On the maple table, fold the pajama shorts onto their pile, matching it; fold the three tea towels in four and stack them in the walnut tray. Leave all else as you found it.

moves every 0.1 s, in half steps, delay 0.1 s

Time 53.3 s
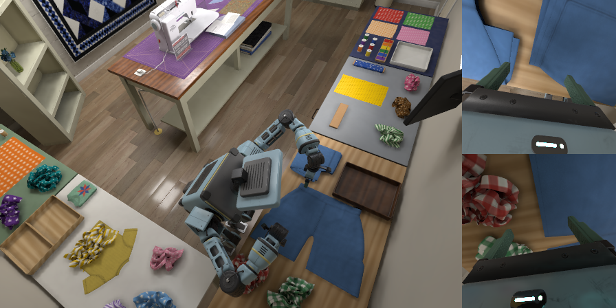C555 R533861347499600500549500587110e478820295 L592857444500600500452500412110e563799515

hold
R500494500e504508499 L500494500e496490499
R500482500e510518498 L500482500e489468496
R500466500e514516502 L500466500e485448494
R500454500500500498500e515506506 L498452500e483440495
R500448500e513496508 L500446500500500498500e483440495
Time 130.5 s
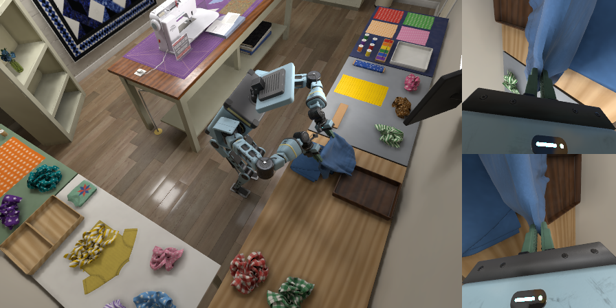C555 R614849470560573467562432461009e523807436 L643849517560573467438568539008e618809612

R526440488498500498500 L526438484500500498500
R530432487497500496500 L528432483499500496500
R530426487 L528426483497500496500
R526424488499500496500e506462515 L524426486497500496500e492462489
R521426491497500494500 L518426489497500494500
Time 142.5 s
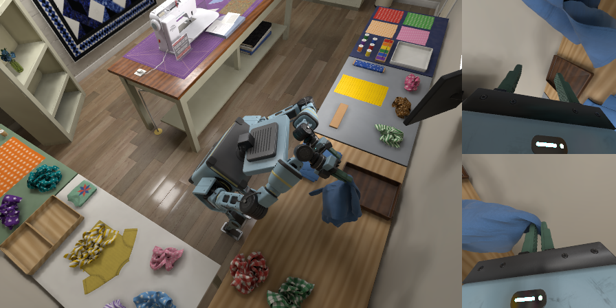C555 R603739377583533455526406479009e506763364 L608785435573544448461590521069e590788534

R502484514499500496500 L476504554494504499500
R502488510 L482502539496502499500
R501492506500500498500 L488502524
R500496502 L496502511498500500500
hold
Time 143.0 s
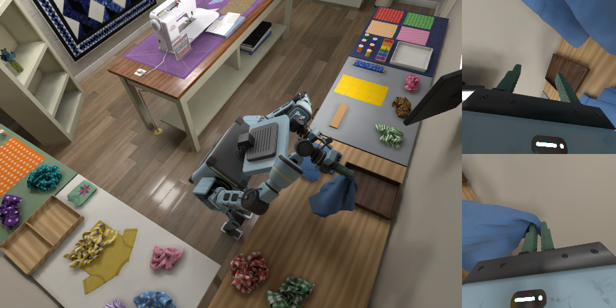C555 R604736380583531454525405480009e506762367 L603786446572541445462591517069e587791544

R500498500
hold
hold
hold
hold
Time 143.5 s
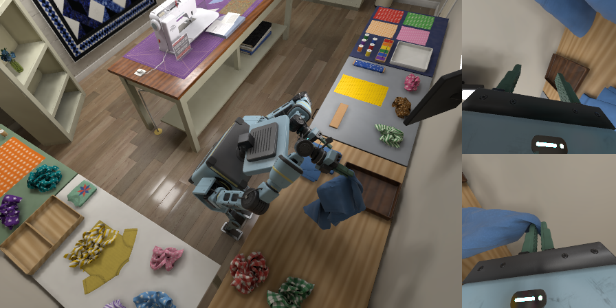C555 R604736380583531454524405480009e506762367 L603786446572541444462591517069e587792545

hold
hold
hold
hold
hold
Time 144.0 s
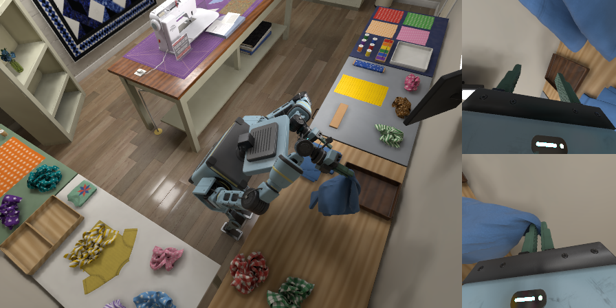C555 R604736380583531454524405480009e506762367 L603786446572541444462591517069e587792545

hold
hold
hold
hold
hold
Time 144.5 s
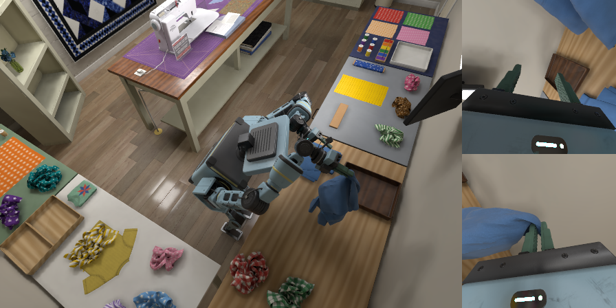C555 R604736380583531454525405480009e506762367 L603786446572541444462591517069e587792545

hold
hold
hold
hold
hold
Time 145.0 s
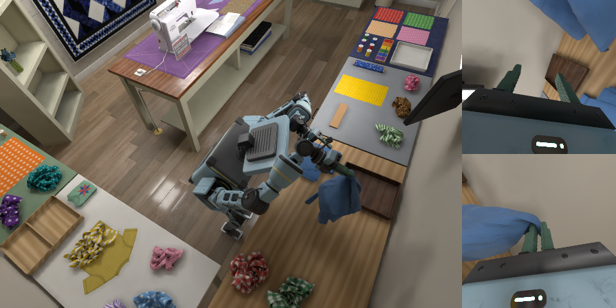C555 R604736380583531454524405480009e506762367 L603786446572541444462591517069e587792545

hold
hold
hold
hold
hold
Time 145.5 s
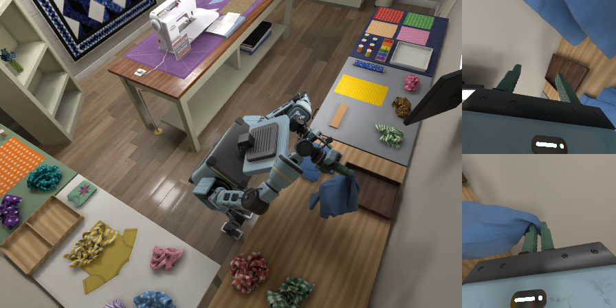C555 R604736380583531454525405480009e506762367 L603786446572541444462591517069e587792545

hold
hold
hold
hold
hold
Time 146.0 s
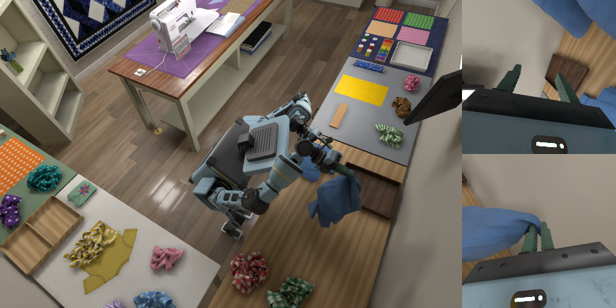C555 R604736380583531454524405480009e506762367 L603786446572541444462591517069e587792545

hold
hold
hold
hold
hold
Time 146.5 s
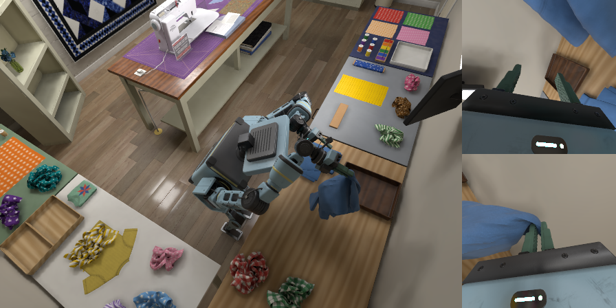C555 R604736380583531454525405480009e506762367 L603786446572541444462591517069e587792545

hold
hold
hold
hold
hold
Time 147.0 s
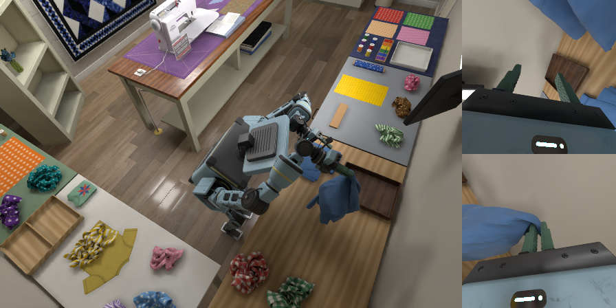C555 R604736380583531454524405480009e506762367 L603786446572541444462591517069e587792545

hold
hold
hold
hold
hold
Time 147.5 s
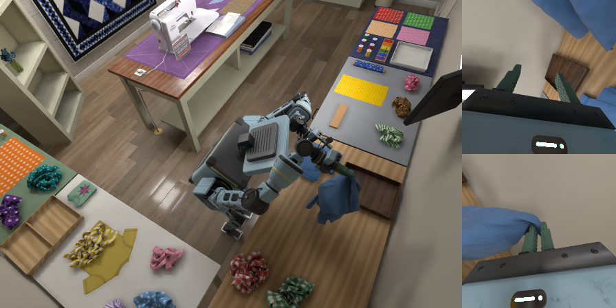C555 R604736380583531454525405480009e506762367 L603786446572541444462591517069e587792545

hold
hold
hold
hold
hold
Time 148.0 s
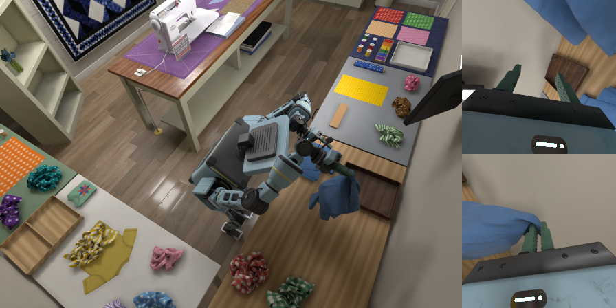C555 R604736380583531454525405480009e506762367 L603786446572541444462591517069e587792545

hold
hold
hold
hold
hold
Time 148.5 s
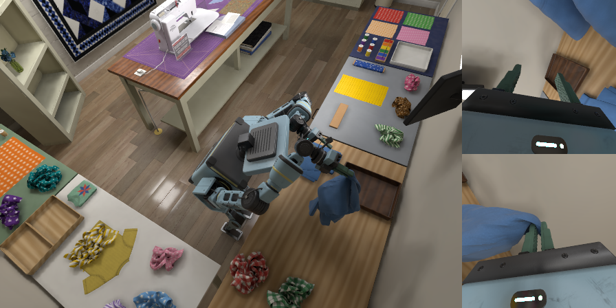C555 R604736380583531454524405480009e506762367 L603786446572541444462591517069e587792545

hold
hold
hold
hold
hold
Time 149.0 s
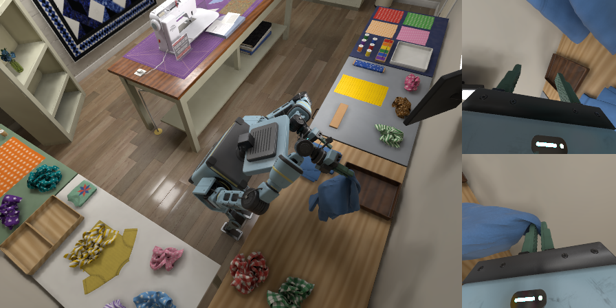C555 R604736380583531454525405480009e506762367 L603786446572541444462591517069e587792545

hold
hold
hold
hold
hold
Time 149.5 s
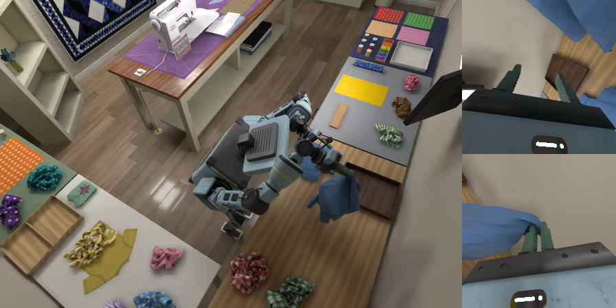C555 R604736380583531454525405480009e506762367 L603786446572541444462591517069e587792545

hold
hold
R498498502500498500500
R498500502500496500500 L500502502498502502500
R498500502500494500500 L503504504495504505500e492504515
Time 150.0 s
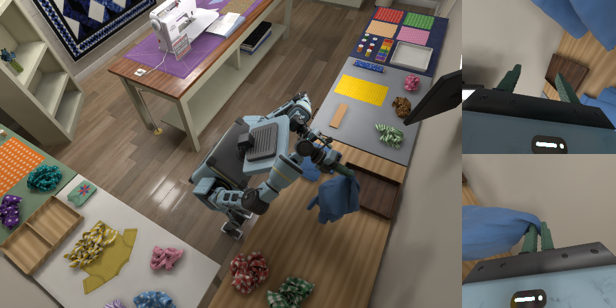C555 R604735380584531455525405481009e506762367 L603786446572541444462591517069e587792545

R497500505502490502500 L503504506493504507500
R495500505502486502500 L503506508491504507500
R495500505502484502500 L505508505489504510500
R495502505502482502500 L507510505488506512500
R495500505502480502500 L507512507488508512500
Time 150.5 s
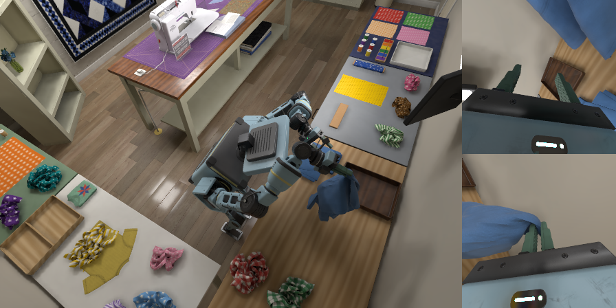C555 R603736381587533464528406482009e505763363 L604787447568541439456589512069e586795550

R493500507502478500500 L507512509486508514500
R491500509500478500500 L506512509486508514500
R491502507500478498500 L507512507484508515500
R493500507502476498500 L507512507484508517500
R493500507502476498500 L507514507484508517500
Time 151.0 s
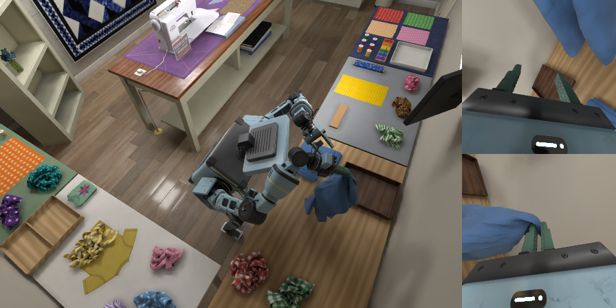C555 R601736383593533482531406487009e503767356 L606790449557541429446584504069e583802558

R491500507499476496500 L507514505484508517500
R491500507499476496500 L505512503486506516500
R493500507499478496500 L505512503486506516500
R493500507499480496500 L504512501486506516500
R493500507497482496500 L504512499488506516500
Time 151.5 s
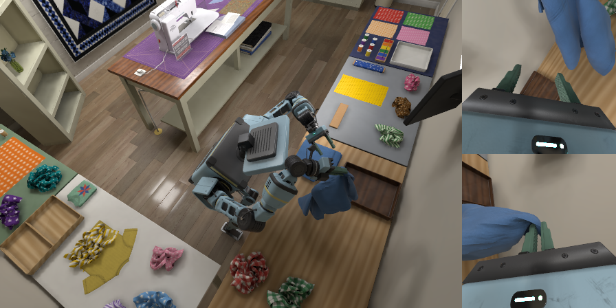C555 R599737385595530504531405495009e501773348 L608794451545538419432573497069e578808565

R493500507497482496500 L502512498489506518500
R493500505498482498500 L501512496489506520500
R491500506498480500500 L501514494489506520500
R491500506498480500500 L503516491489506522500
R491500506500478500500 L503518491490506526500
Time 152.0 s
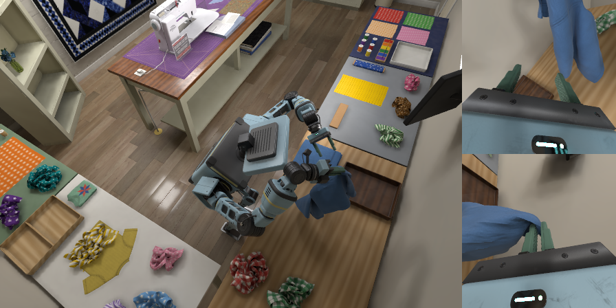C555 R597737387594529519530404502009e501776346 L609797450535536414421561494069e577810566

R491500507500476502500 L503516491490506528500
R491502507500476502500 L503516491490504528500
R491502507500476500500 L503516491491504530500
R491502507500476500500 L503518491491506530500
R491500507500478500500 L500516490491506530500
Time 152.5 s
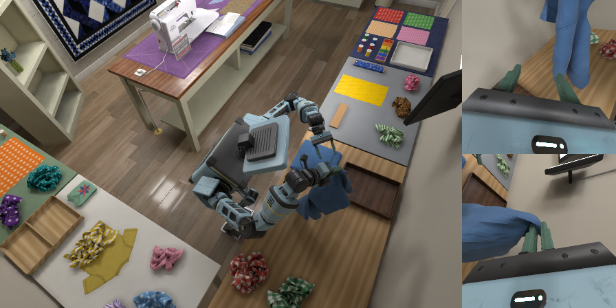C555 R595738389587530538529405509009e502780344 L609802447521535409408538493069e578812566

R491500507502478500500 L503516491492504528500
R491500506502478500500 L503514491494504525500e505502495
R491500506504480499500 L503512491494504523500e504500497
R491500506504484497500 L501512494495504521500
R492500503502486498500 L501512496497504519500
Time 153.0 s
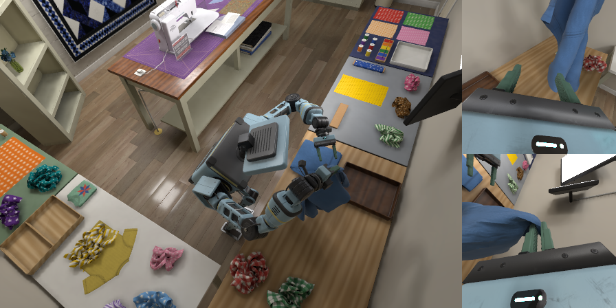C555 R593738391578529556527404513009e505783345 L610806445508532406401513496069e579814564

R494498503502488500500 L501508496496504515500
R496498503502492500500 L501504496498502511500
R498500502 L500504498499500508500
R498500500500498500500
hold
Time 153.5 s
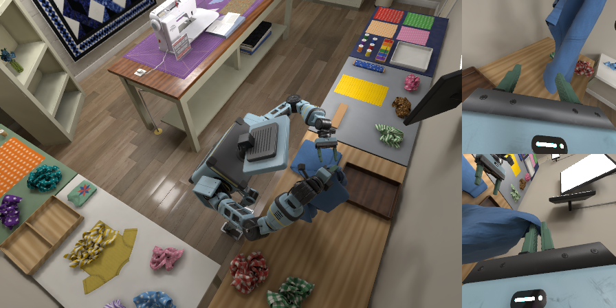C555 R591738391573528563524404514009e506785345 L610808444502531405400500498069e580815563

hold
hold
hold
hold
hold
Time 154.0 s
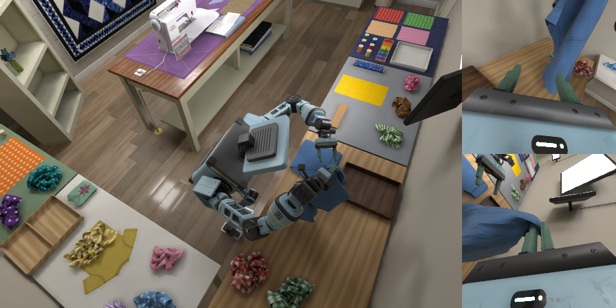C555 R591738391572528563524404514009e506785345 L610808444502531405400500498069e580815563

hold
hold
R500498500
hold
hold
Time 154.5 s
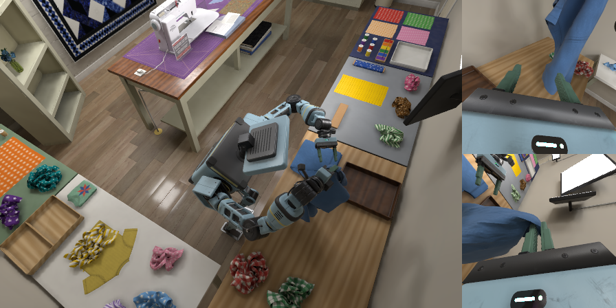C555 R591738391572528563524404514009e506785345 L610808444502531405400500498069e580815563

hold
hold
hold
hold
hold
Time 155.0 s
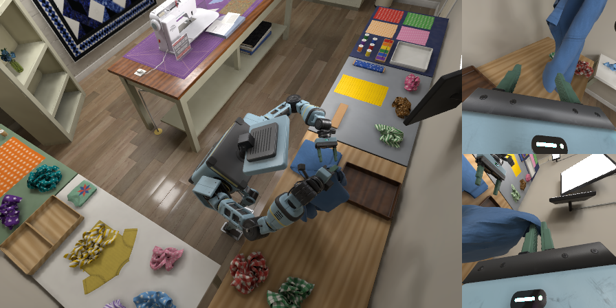C555 R591738391572528563524404514009e507785345 L610808444502531405400500498069e580815563

hold
hold
hold
hold
hold
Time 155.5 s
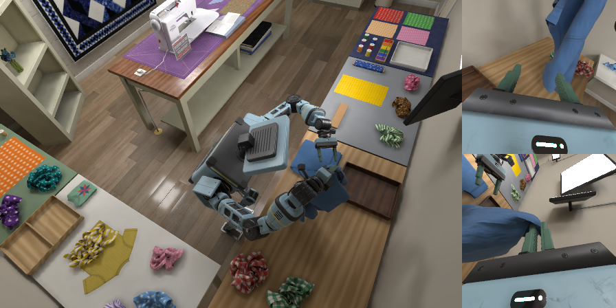C555 R591738391572528563524404514009e507785345 L610808444502531405400500498069e580815563

hold
hold
hold
hold
hold
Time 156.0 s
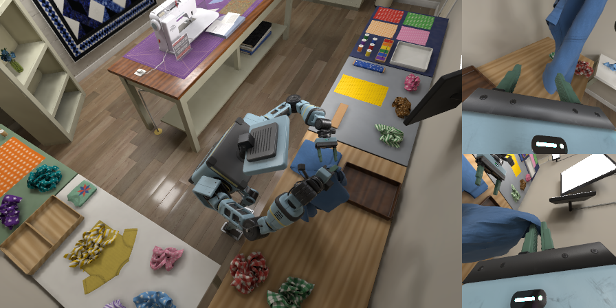C555 R591738391572528563524404514009e506785345 L610808444502531405400500498069e580815563

hold
hold
hold
hold
hold
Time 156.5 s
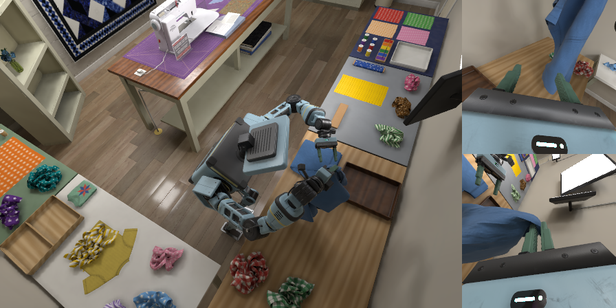C555 R591738391572528563524404514009e506785345 L610808444502531405400500498069e580815563

hold
hold
hold
hold
hold
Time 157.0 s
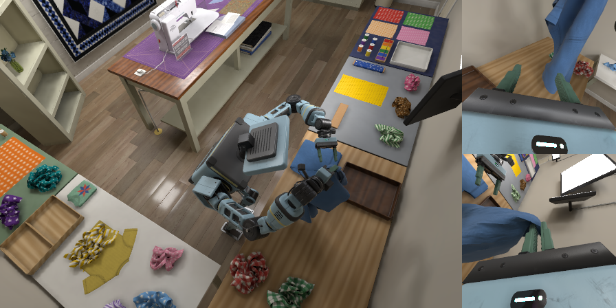C555 R591738391572528563524404514009e506785345 L610808444502531405400500498069e580815563

hold
hold
hold
hold
hold
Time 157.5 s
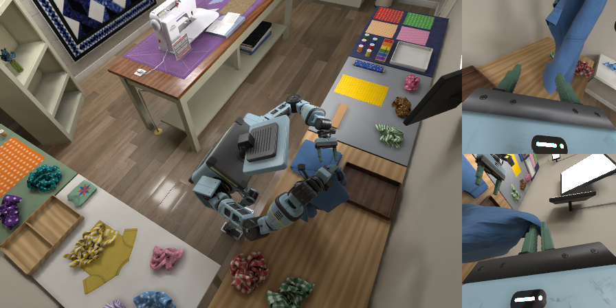C555 R591738391572528563524404514009e506785345 L610808444502531405400500498069e580815563

hold
hold
hold
hold
hold
